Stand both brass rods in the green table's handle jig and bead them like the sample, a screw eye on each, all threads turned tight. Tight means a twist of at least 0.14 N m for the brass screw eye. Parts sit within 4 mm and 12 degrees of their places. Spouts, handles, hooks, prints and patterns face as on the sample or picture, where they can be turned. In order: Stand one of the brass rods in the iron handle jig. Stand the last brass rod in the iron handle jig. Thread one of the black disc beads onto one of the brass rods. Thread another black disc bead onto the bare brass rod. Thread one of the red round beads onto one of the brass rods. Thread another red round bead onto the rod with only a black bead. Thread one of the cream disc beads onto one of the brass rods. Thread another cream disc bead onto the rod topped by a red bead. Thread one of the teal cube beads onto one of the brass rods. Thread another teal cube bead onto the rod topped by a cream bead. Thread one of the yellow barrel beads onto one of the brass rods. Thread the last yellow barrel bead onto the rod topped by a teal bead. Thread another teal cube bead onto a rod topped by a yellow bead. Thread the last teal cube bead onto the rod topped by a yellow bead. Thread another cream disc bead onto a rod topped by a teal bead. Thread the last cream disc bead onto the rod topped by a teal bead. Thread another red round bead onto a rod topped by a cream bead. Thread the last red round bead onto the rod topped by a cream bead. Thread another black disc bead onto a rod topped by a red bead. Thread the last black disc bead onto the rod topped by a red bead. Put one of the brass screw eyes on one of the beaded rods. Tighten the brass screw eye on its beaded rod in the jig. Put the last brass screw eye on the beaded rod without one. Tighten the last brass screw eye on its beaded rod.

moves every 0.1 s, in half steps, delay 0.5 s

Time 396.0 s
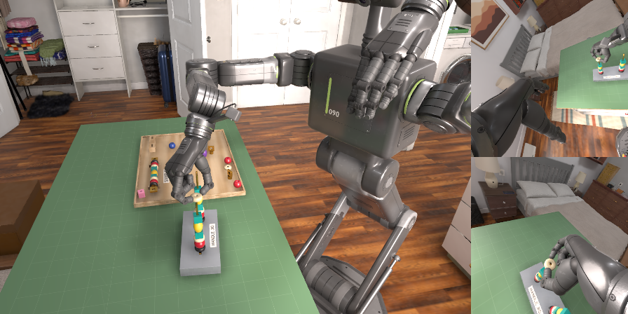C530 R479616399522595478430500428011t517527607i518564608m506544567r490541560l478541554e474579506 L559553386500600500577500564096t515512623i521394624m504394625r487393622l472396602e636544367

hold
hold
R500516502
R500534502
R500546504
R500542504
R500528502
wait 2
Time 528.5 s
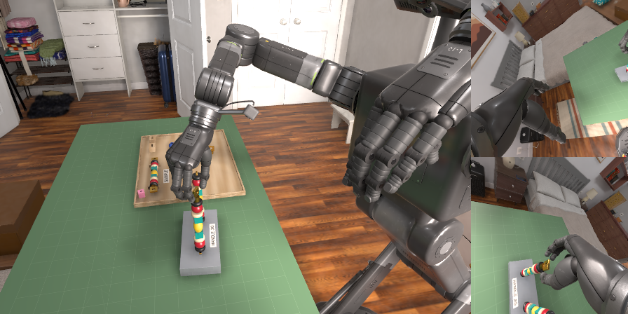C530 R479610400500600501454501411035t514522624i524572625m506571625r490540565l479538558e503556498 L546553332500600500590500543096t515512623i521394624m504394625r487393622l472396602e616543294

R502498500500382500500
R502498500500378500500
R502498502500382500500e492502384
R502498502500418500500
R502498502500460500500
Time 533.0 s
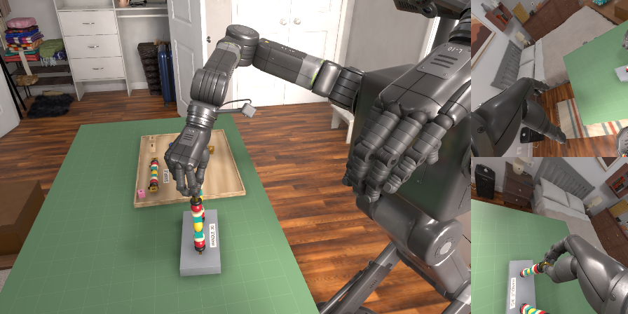C530 R478610400500600500452500413000t515538624i524552624m507554624r490541557l478541552e503555499 L545553332500600500590500543096t515512623i521394624m504394625r487393622l472396602e616543294

R500498500500602500500
R500496502502596500500
R502498502502586500500
R502498502500556500500
Re503496474
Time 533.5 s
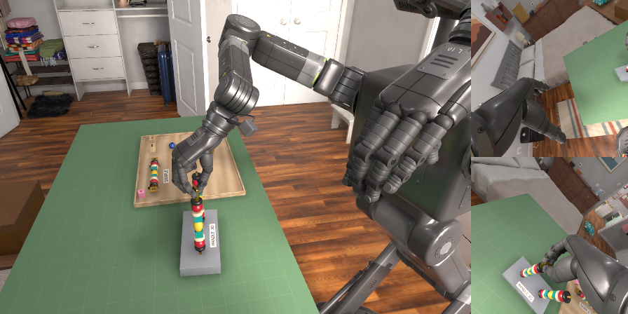C530 R478610400500600500405500469000t515538624i524552624m507554624r490542556l478542551e502547486 L546553332500600500590500543096t515512623i521394624m504394625r487393622l472396602e616543294

hold
hold
hold
hold
Rt503529486i496487494m498485492
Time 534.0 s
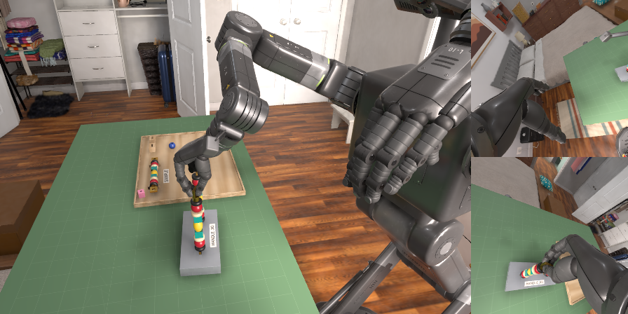C530 R478610400499600500408499540000t515538624i524552624m507554624r490542556l478542551e502544467 L546553332500600500590500543096t515512623i521394624m504394625r487393622l472396602e616543294

R500498504500496500500t501510496i499496498m499495497
R500498504500490500500t500499500i501500500m500501500
R502496504500478500500t500499500i501501500
R502496502500454498500t500499500i500502500m500502500
R502496502500428500500t500499500i500502500m500502500e500506566
R500498504500408500500t500495500i500506500m500506500r500499501l500499501
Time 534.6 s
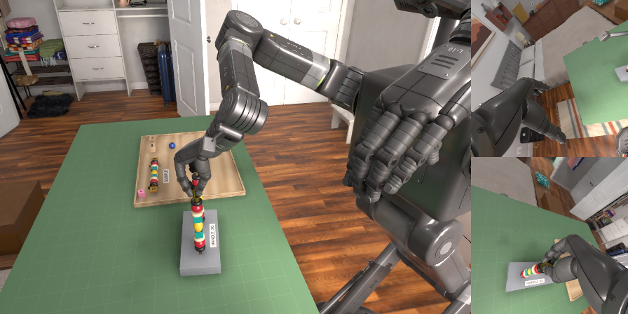C530 R478610400500600500409500541000t515538624i523552624m507554624r490542556l478542551e502543466 L546553332500600500590500543096t515512623i521394624m504394625r487393622l472396602e616543294

R502498504498398500500t500489500i501513500m500511500r500497503e503522596
R500498504498394498500t500486500i499517500m500513500r500499506l500499504
R502498502498392500500t500491500i499511500r500499505
R500500502500396500500t500497500i499504500l501499506e508536572
R500500502500402500500r500500502
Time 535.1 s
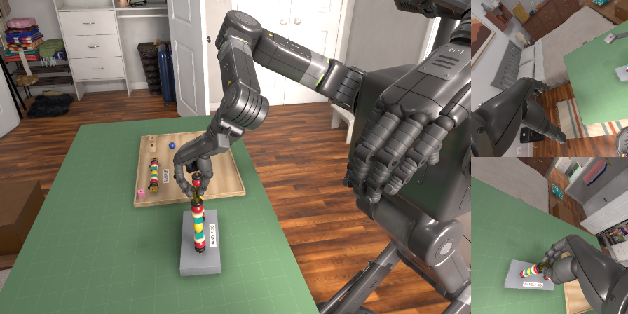C530 R478610400500600500401500515006t515535624i524555625m507556625r490542556l478542551e502544474 L546553332500600500590500543096t515512623i521394624m504394625r487393622l472396602e616543294

R500498500498406500500r500500502l501499504
R500498500498408500500r500500502
R500500500498408500500r500500502e484572505
R500500502500404500500e477580483
R500502504500398500500r500500501
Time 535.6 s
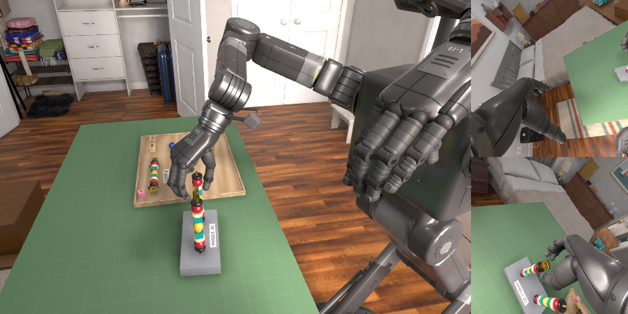C530 R479610400500600501425501434034t515522624i524572625m507571625r490540562l478540556e503551494 L546553333500600500590500543096t515512623i521394624m504394625r487393622l472396602e616543294

R500498502500392500500
R502498500500390500500
R504498500500390500500e479514409
R502500502500390500500
R502498502500386500500e490494388
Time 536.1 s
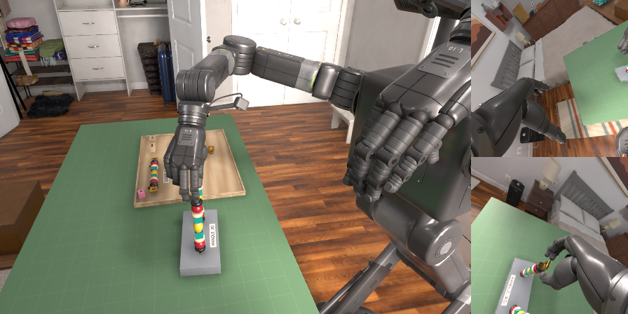C530 R479610400500600500491500400034t515522624i524571625m507571625r490540565l479539559e501564498 L546553333500600500590500543096t515512623i521394624m504394625r487393622l472396602e616543294

R502500502500396500500
R502498502500434500500
R502498502500472502500
hold
hold
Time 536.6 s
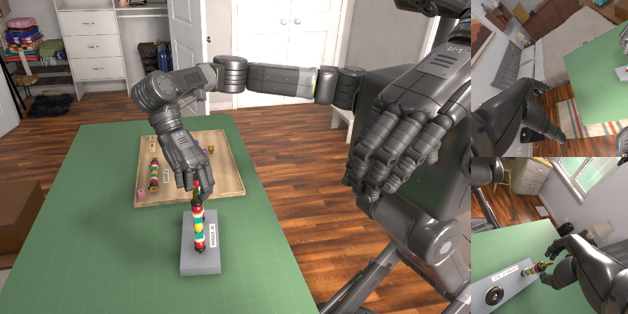C530 R478610400500600500573500431034t515522624i524571625m507571625r490540566l479539560e496571480 L545553332500600500590500543096t515512623i521394624m504394625r487393622l472396602e616543294

R500498504
hold
R500498502502498500500t500503500i500497500m499497500
R500498500500492500500t500504500i500496500m499496500
R500498500500488500500t500504500m500496500e502492486
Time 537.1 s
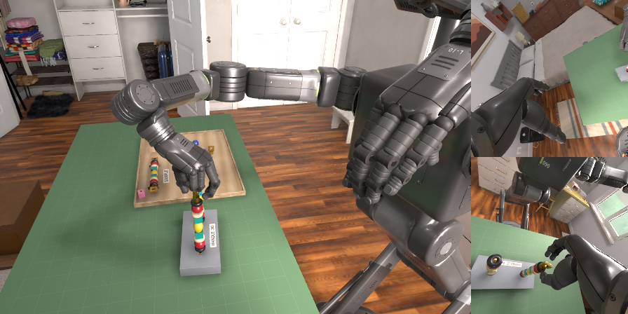C530 R479610400500600500596500473034t515522624i524571625m507571625r490540566l479539560e495571466 L546553332500600500590500543096t515512623i521394624m504394625r487393622l472396602e616543294

Rt500504500i500496500m500496500
Rt500503500m500496500
Rt500503500i500496500m500496500
Rt500503500i500496500m500496500
Rt500504500i500496500m500496500
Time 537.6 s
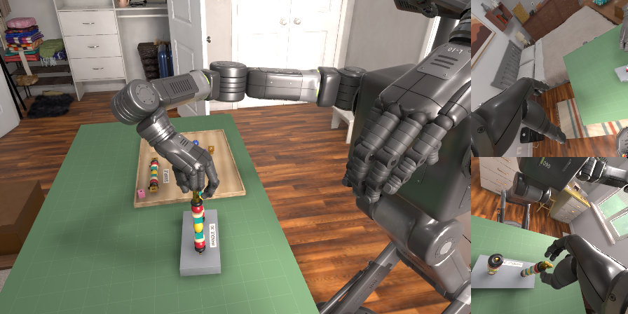C530 R478610400500600500597500475029t515525624i524569625m506568625r490540566l479539560e495571465 L545553332500600500590500543096t515512623i521394624m504394625r487393622l472396602e616543294

Ri500496500m500496500
Rt500504500i500496500m500496500
Rt500504500i500496500m500496500
Ri500496500m500496500
R502498504500504500500t499504500i500496500m500496500
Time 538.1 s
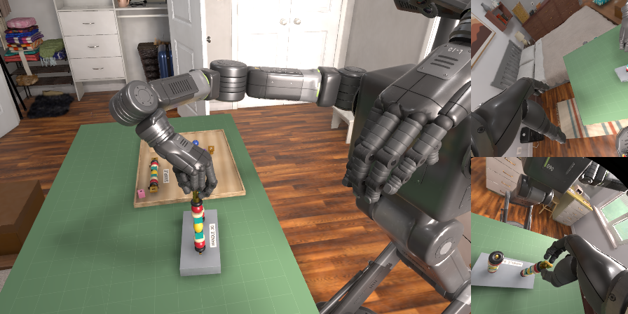C530 R478610400500600500598500478018t515530624i524563625m506562625r490540566l479539560e495570464 L545553332500600500590500543096t515512623i521394624m504394625r487393622l472396602e616543294

R502498504500516500500t499504500i500496500m500496500
R502500504500536500500t499500500i500495500m500501500
R502500504500566500500t500503499i500497500m500499499
R500500504500592500500t502519493i498493497m499491496r500501499l500500499e505500598
R500498504498602500500t505534483i496487493m499483491r500500497l500500497
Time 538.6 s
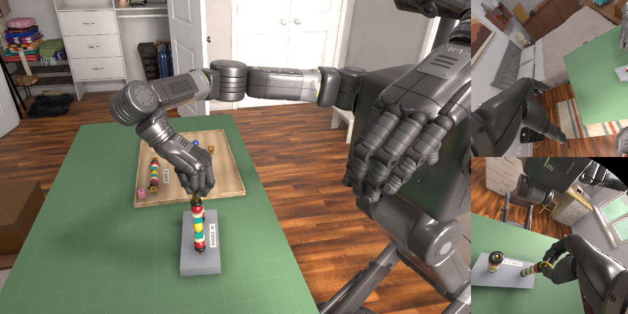C530 R478610400500600500598500478006t516535624i524557625m506556625r490540566l479539560e495570464 L545553332500600500590500543096t515512623i521394624m504394625r487393622l472396602e616543294

R502498504498602500500t507541477i496484491m498478487l501500497
R502498502498600500500t508539477r500500497e519484591
R500496502500600500500t508538478i498482491r500500497l501501497
R500496500500598500500
R500496500498596502500r499500497l500500498e522464551
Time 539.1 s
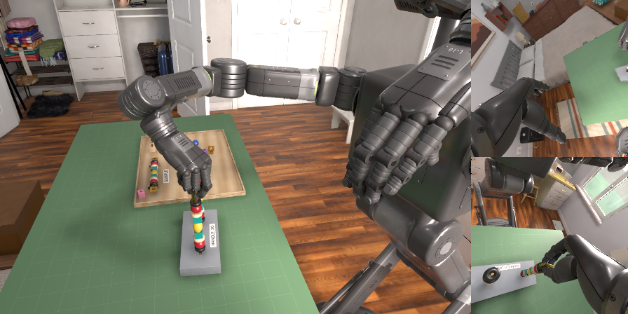C530 R478610400500600501582501443002t514537624i524552625m506555625r491540565l479539559e495570475 L545553332500600500590500543096t515512623i521394624m504394625r487393622l472396602e616543294

R502496500498592502500i499482491r499500497l500500498
R502496500498580500500
R502496500498548500500
Ri498484492m498478486r500501499l500501499
hold
